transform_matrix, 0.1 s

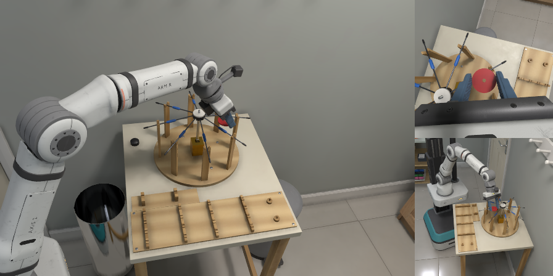R 711 151 221, 47 2 -88, 4 -100 0, 45. Camera 235 -482 880, 40 61 -69, 87 -50 6
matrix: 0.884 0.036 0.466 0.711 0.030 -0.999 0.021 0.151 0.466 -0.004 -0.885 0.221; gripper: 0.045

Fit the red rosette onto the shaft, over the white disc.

matrix: 0.879 0.114 0.463 0.693 0.099 -0.993 0.057 0.202 0.466 -0.004 -0.885 0.224; gripper: 0.039
